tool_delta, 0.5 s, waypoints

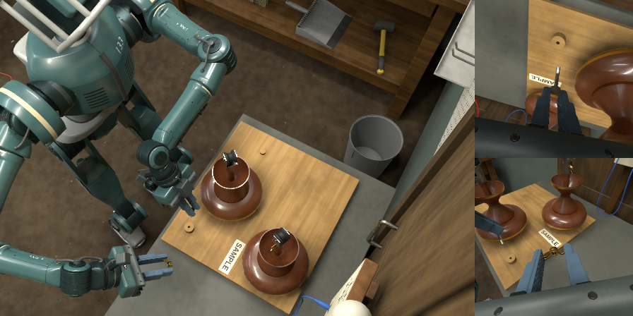R -179 1167 316, 81 51 28, 42 -18 -89, 30. L -123 1218 480, 39 87 -31, 49 9 87, 12. Camera 1365, 0 89 46, 100 0 0

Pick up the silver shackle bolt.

R592375581483543463492 L395571404538545470488
